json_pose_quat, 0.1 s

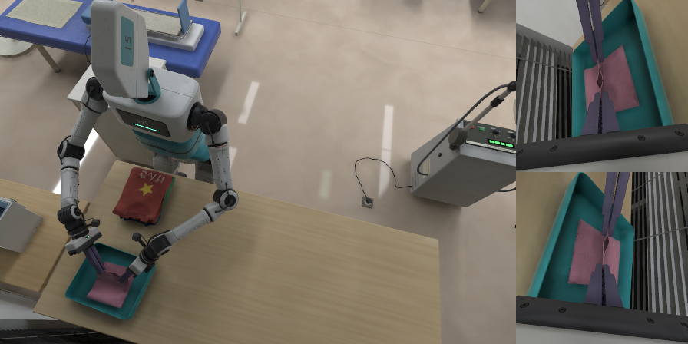R 665 -30 839, 54 56 -63, 74 4 67, 3. L 664 69 837, 58 -53 -61, -74 -4 -67, 3. Base. Camera 650 605 2100, -44 -13 -89, -32 95 2
{"right": {"position": [0.665, -0.030, 0.839], "rotation": [0.050, 0.546, 0.718, 0.429], "gripper": 0.003}, "left": {"position": [0.664, 0.069, 0.837], "rotation": [0.060, -0.575, 0.690, -0.436], "gripper": 0.003}, "base": [0.000, 0.000, 0.000]}

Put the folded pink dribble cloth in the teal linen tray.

{"right": {"position": [0.664, -0.030, 0.839], "rotation": [0.050, 0.545, 0.718, 0.429], "gripper": 0.000}, "left": {"position": [0.663, 0.069, 0.836], "rotation": [0.061, -0.575, 0.690, -0.436], "gripper": 0.000}}
